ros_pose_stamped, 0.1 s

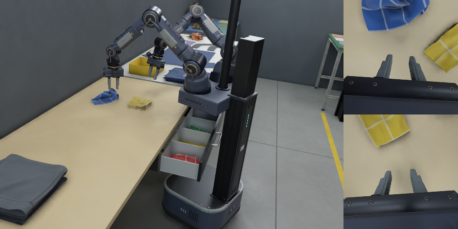R 427 120 942, 7 21 -97, 100 1 8, 39. L 482 412 922, 0 0 -100, -51 -86 0, 35. Base. Camera -880 1708 1633, 52 -74 -42, -79 -61 8
right_pose: {position: {x: 0.4273, y: 0.1196, z: 0.9420}, orientation: {x: -0.695, y: -0.710, z: -0.101, w: 0.049}}
right_gripper: {position: 0.0390}
left_pose: {position: {x: 0.4818, y: 0.4115, z: 0.9221}, orientation: {x: 0.965, y: -0.262, z: 0.002, w: 0.001}}
left_gripper: {position: 0.0351}
base: {forward: 0.0000, left: 0.0000, turn_left: 0.000}

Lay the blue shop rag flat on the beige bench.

right_pose: {position: {x: 0.4273, y: 0.1194, z: 0.9420}, orientation: {x: -0.696, y: -0.710, z: -0.101, w: 0.050}}
left_pose: {position: {x: 0.5066, y: 0.4247, z: 0.9073}, orientation: {x: 0.974, y: -0.225, z: -0.001, w: -0.001}}
